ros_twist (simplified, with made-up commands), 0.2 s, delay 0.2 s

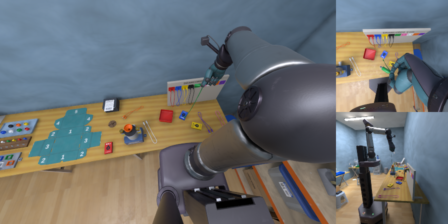R 387 -61 480, -36 45 -81, 73 -41 -55, 0, tips 18 39 106, 20 49 108, 7 45 62, -10 43 56, -22 42 50. Base. Camera 9 146 902, 51 -5 -86, -10 -99 0

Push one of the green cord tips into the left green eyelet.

twist: {linear: {x: -0.071, y: 0.143, z: -0.141}, angular: {x: 0.07, y: 0.13, z: -0.43}}
gripper: {position: 0.000}
thumb: {thumb_x: 0.000, thumb_y: 0.000, thumb_z: 0.000}
index: {index_x: 0.000, index_y: 0.000, index_z: 0.000}
middle: {middle_x: 0.000, middle_y: 0.000, middle_z: 0.000}
ring: {ring_x: 0.000, ring_y: 0.000, ring_z: 0.000}
little: {little_x: 0.000, little_y: 0.000, little_z: 0.000}
cmd_vel: {linear: {x: 0.000, y: 0.000}, angular: {z: 0.00}}
